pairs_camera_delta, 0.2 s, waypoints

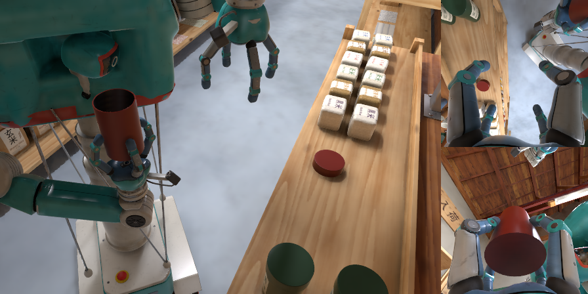R -175 -25 574, 2 -74 -67, -63 -53 56, 60, tips 0 -39 123, 40 0 123, 0 35 122, -34 0 122. L 32 -121 573, -3 74 68, -94 21 -27, 104, tips 0 58 123, 58 0 123, 0 -58 123, -58 0 123. Camera 599, 3 -73 -68

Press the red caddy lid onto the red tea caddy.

R: position x=+0 y=+0 z=+0 grip=-15 thumb thumb_x=+0 thumb_y=+26 thumb_z=-9 index index_x=-38 index_y=+0 index_z=-15 middle middle_x=+0 middle_y=-36 middle_z=-17 ring ring_x=+34 ring_y=+0 ring_z=-16 | L: position x=+37 y=+17 z=+32 rotation rx=+0.0 ry=+0.1 rz=-0.1 grip=+1 thumb thumb_x=+0 thumb_y=+0 thumb_z=+0 index index_x=+0 index_y=+0 index_z=+0 middle middle_x=+0 middle_y=-1 middle_z=+0 ring ring_x=+0 ring_y=+0 ring_z=+0
